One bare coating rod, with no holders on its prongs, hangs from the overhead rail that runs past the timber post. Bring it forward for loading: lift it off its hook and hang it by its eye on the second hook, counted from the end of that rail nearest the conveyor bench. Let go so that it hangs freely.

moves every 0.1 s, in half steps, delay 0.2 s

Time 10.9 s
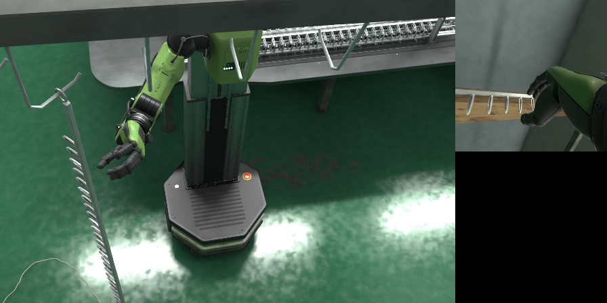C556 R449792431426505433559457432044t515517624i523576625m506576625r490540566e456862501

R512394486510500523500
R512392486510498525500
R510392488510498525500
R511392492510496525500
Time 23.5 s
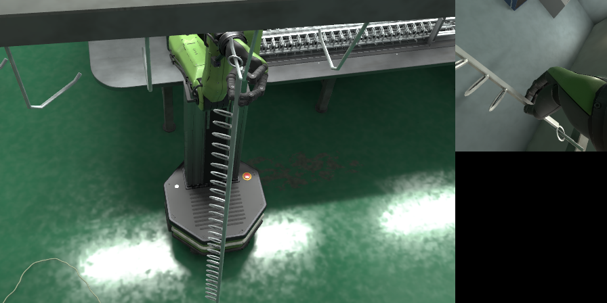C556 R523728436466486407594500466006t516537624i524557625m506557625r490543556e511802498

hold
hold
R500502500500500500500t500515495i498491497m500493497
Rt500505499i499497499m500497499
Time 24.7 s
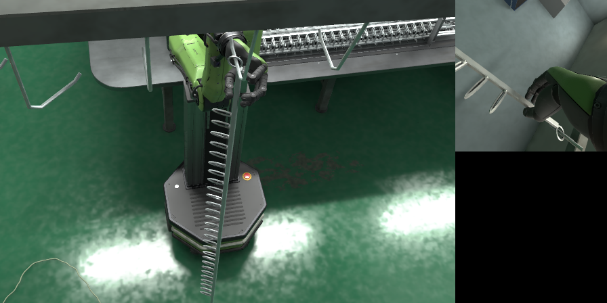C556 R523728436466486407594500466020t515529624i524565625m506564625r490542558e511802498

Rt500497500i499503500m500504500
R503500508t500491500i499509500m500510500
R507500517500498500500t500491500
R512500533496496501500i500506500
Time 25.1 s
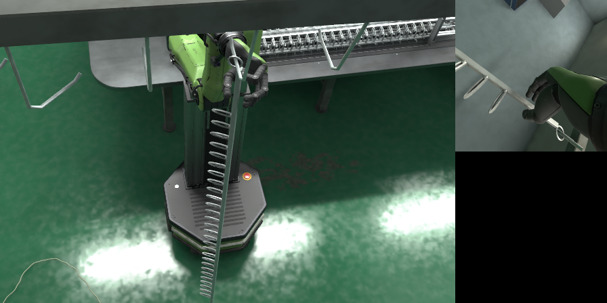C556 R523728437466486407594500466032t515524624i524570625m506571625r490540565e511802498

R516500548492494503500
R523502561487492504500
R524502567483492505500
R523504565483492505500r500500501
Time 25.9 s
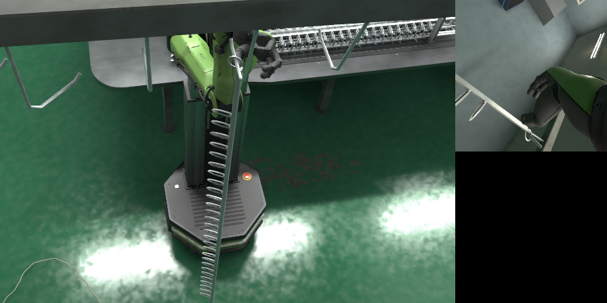C556 R531728459477467408597500475044t515517624i523576625m506577625r490540566e521811499

hold
hold
hold
hold
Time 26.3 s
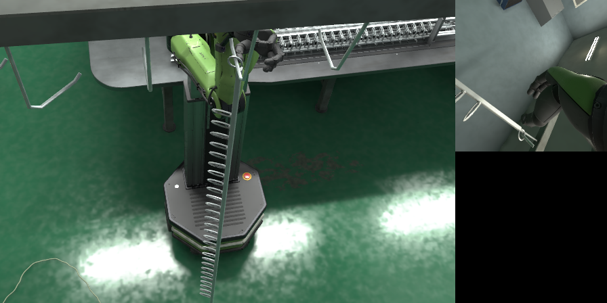C556 R532728461478466409597500476044t515517624i523576625m506577625r490540566e522811500

R500500500
R500500498
hold
hold
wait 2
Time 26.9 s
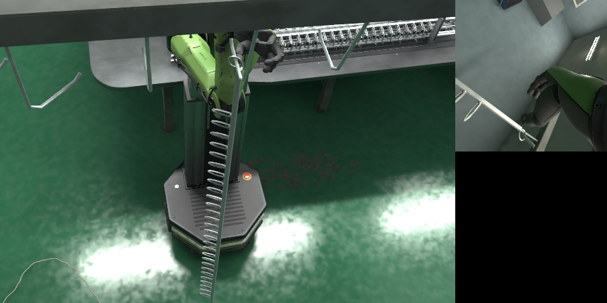C556 R531728461478466409597500476044t515517624i523576625m506577625r490540566e522811500

hold
hold
hold
hold
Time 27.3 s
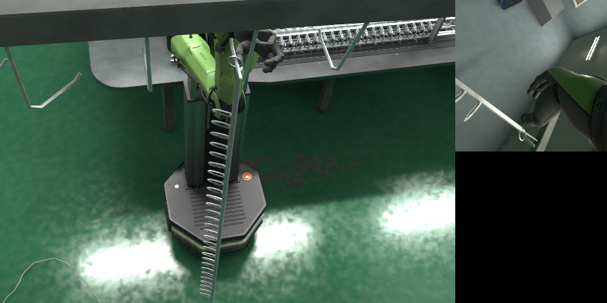C556 R531728461478466409597500476044t515517624i523576625m506577625r490540566e522811500

hold
hold
hold
hold
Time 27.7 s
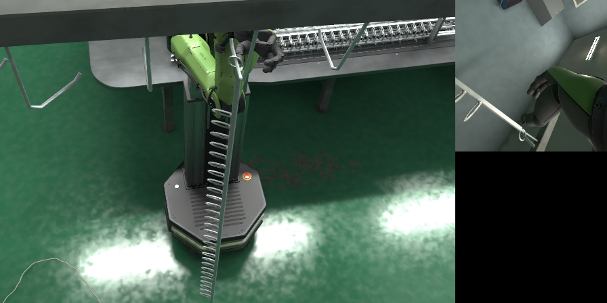C556 R531728461478466409597500476044t515517624i523576625m506577625r490540566e522811500

done
